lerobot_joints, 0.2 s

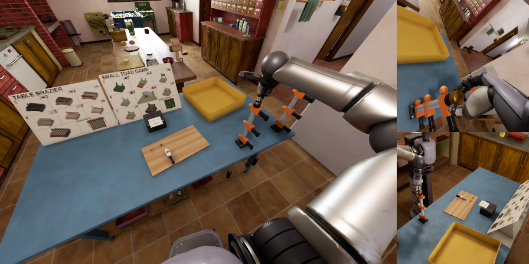R joints 154 59 30 91 -96 -75 70, 522 -399 323, -1 1 -100, 65 -76 -1, 35, tips 12 15 105, 20 63 105, 5 63 105, -9 34 55. Torso joints 827. Base. Head -15 49. Camera 126 -23 658, 64 -17 -75, -26 -97 0
{"j1.pos": 153.6, "j2.pos": 58.8, "j3.pos": 30.3, "j4.pos": 91.3, "j5.pos": -96.4, "j6.pos": -75.3, "j7.pos": 70.2, "grip.pos": 43, "thumb_x.pos": 12.3, "thumb_y.pos": 15.5, "thumb_z.pos": 104.7, "index_x.pos": 20.4, "index_y.pos": 63.4, "index_z.pos": 105.4, "middle_x.pos": 5.3, "middle_y.pos": 62.8, "middle_z.pos": 105.3, "ring_x.pos": -8.7, "ring_y.pos": 34.0, "ring_z.pos": 55.0, "t1.pos": 827.3, "forward.pos": 0.0, "left.pos": 0.0, "turn_left.pos": 0.0, "pan.pos": -15.0, "tilt.pos": 48.6}

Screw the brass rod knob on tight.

{"j1.pos": 155.7, "j2.pos": 70.0, "j3.pos": 34.0, "j4.pos": 90.5, "j5.pos": -88.3, "j6.pos": -64.7, "j7.pos": 28.5, "grip.pos": 43, "thumb_x.pos": 12.5, "thumb_y.pos": 15.3, "thumb_z.pos": 104.7, "index_x.pos": 20.4, "index_y.pos": 62.8, "index_z.pos": 105.4, "middle_x.pos": 5.3, "middle_y.pos": 62.0, "middle_z.pos": 105.4, "ring_x.pos": -8.7, "ring_y.pos": 34.3, "ring_z.pos": 54.6, "t1.pos": 827.9, "forward.pos": 0.0, "left.pos": -0.2, "turn_left.pos": 0.0, "pan.pos": -14.9, "tilt.pos": 48.6}
